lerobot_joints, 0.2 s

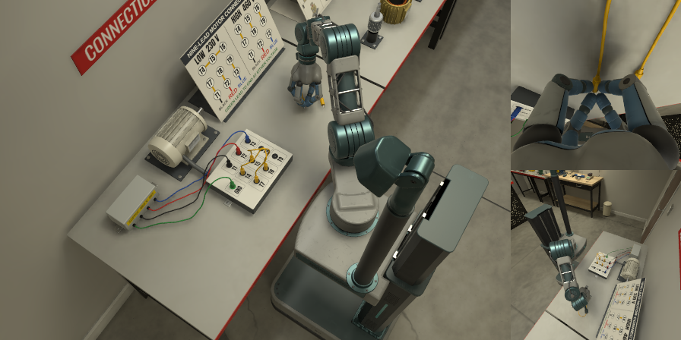R joints 53 -8 36 101 -16 66 148, 408 -305 43, -21 36 -91, -98 -6 20, 11, tips 0 -19 155, 18 0 155, 0 11 152, -10 0 152. Torso joints 581. Base. Camera -76 613 1539, 29 -36 -89, -83 -55 -5
{"j1.pos": 52.6, "j2.pos": -8.1, "j3.pos": 36.1, "j4.pos": 100.9, "j5.pos": -16.2, "j6.pos": 66.3, "j7.pos": 147.9, "grip.pos": 7, "thumb_x.pos": 0.0, "thumb_y.pos": -18.6, "thumb_z.pos": 155.4, "index_x.pos": 17.8, "index_y.pos": 0.0, "index_z.pos": 155.3, "middle_x.pos": 0.0, "middle_y.pos": 11.3, "middle_z.pos": 152.0, "ring_x.pos": -10.5, "ring_y.pos": 0.0, "ring_z.pos": 151.9, "t1.pos": 580.8, "forward.pos": 0.0, "left.pos": 0.0, "turn_left.pos": 0.0}

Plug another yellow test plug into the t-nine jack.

{"j1.pos": 53.1, "j2.pos": -10.7, "j3.pos": 32.5, "j4.pos": 106.1, "j5.pos": -17.3, "j6.pos": 66.6, "j7.pos": 141.8, "grip.pos": 0, "thumb_x.pos": 0.0, "thumb_y.pos": -11.6, "thumb_z.pos": 152.3, "index_x.pos": 4.8, "index_y.pos": 0.0, "index_z.pos": 148.3, "middle_x.pos": 0.0, "middle_y.pos": 7.3, "middle_z.pos": 149.0, "ring_x.pos": -6.5, "ring_y.pos": 0.0, "ring_z.pos": 148.9, "t1.pos": 580.8, "forward.pos": 0.0, "left.pos": 0.0, "turn_left.pos": 0.0}
